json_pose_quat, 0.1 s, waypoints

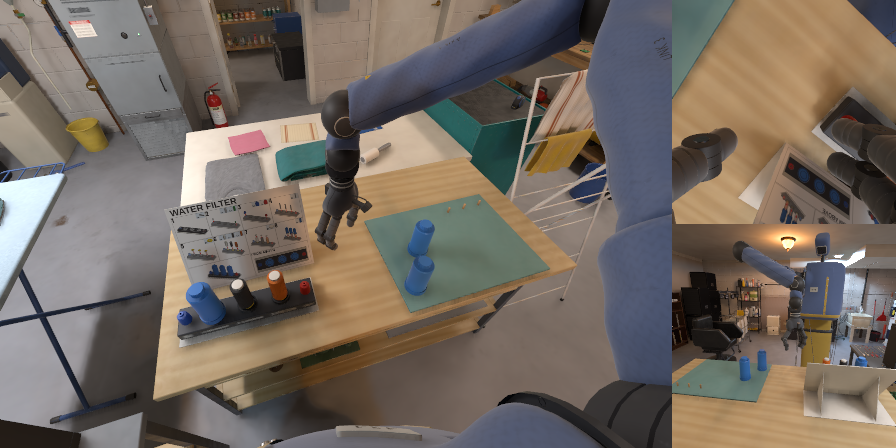R 660 -115 253, 0 1 -100, -68 74 0, 75, tips 0 -50 177, 15 48 178, -15 48 178. Head -9 48. Camera 136 -18 880, 66 -11 -74, -16 -99 0
{"arm": {"position": [0.660, -0.115, 0.253], "rotation": [0.002, -0.363, 0.932, 0.003], "gripper": 0.075, "thumb": [0.000, -0.050, 0.177], "index": [0.015, 0.048, 0.178], "middle": [-0.015, 0.048, 0.178]}, "head": [-0.161, 0.835]}

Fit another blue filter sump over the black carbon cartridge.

{"arm": {"position": [0.677, -0.192, 0.251], "rotation": [0.003, -0.465, 0.885, 0.000], "gripper": 0.076}, "head": [-0.150, 0.820]}
